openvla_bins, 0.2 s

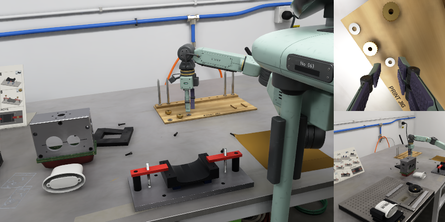R 100 -20 1368, 6 94 35, 27 -35 90, 33. Base. Camera 516, -6 -94 -35

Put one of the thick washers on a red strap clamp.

128 141 135 128 128 128 70 128 128 128
